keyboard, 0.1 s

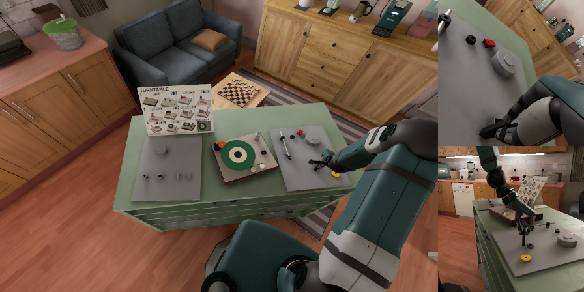R 514 832 411, 8 100 -4, 46 0 89, 1, tips 15 34 124, 16 57 126, 7 43 72. Base. Head 32 58. Camera 903, 0 85 53, 100 0 0

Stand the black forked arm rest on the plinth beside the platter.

> f1 x1 middle 0 0 -1
